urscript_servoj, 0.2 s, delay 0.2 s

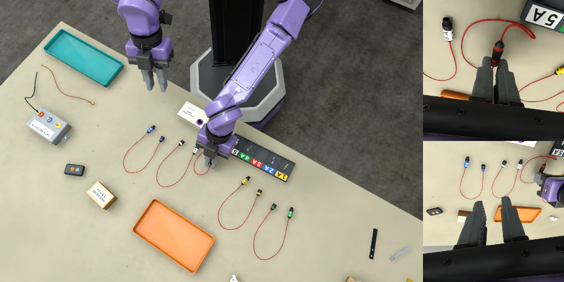R joints 154 49 36 118 -52 -76 86, 498 -244 229, 34 -3 -94, 22 97 5, 24. L joints 94 -23 41 29 -29 -59 32, 649 -125 37, 30 -20 -93, 47 88 -4, 9. Torso joints 702. Camera 931 -84 955, -35 -4 -93, 4 100 -6
servoj([2.6924, 0.8592, 0.6212, 2.0621, -0.9065, -1.3223, 1.4994]) # right
rq_move(190) # right
servoj([1.6487, -0.3956, 0.7113, 0.5085, -0.5093, -1.0379, 0.5527]) # left
rq_move(230) # left
set_torso([0.702])

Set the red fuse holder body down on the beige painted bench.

servoj([1.6194, -0.4091, 0.6686, 0.5124, -0.5522, -0.9740, 0.5285]) # left
rq_move(255) # left
